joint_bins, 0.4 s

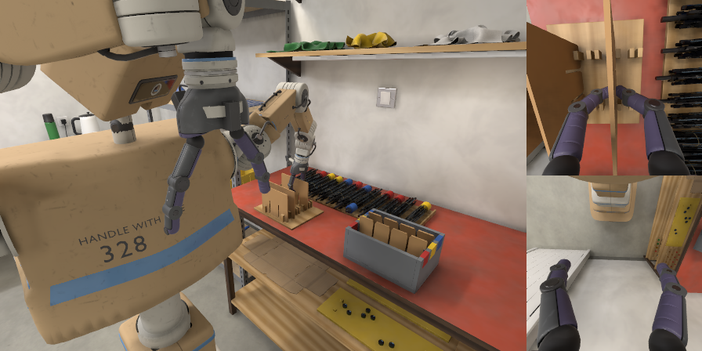R joints 154 -18 -139 56 70 96 -156, 282 33 1269, 0 0 -100, 0 100 0, 126, tips 0 -74 146, 0 74 147. L joints 39 119 -134 75 -12 34 -28, -197 710 891, -21 -2 -98, 2 100 -3, 0, tips 0 8 145, 0 -6 146. Torso joints 519. Base. Camera 577 -154 1447, -69 61 -39, 67 74 -4

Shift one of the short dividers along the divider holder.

128 128 128 128 128 128 128 255 128 128 128 128 128 128 135 124 121 126 129 125 129 0 128 128 128 128 128 128 128 128 128 128
